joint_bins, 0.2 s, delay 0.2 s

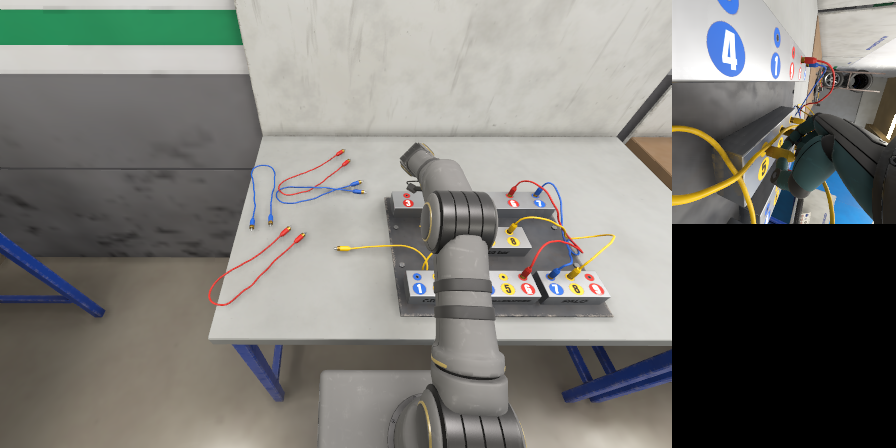R joints 3 56 -1 63 132 -92 -111, 490 -164 65, -68 -18 -71, 25 -97 1, 2, tips 12 29 89, 15 48 92, 5 38 53. Torso joints 523. Base. Head 0 50. Camera 15 158 651, 64 0 -77, 0 -100 0

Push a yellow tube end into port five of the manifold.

128 128 128 128 128 128 128 0 128 128 128 128 128 128 128 128 128 128 128 128 128 128 128
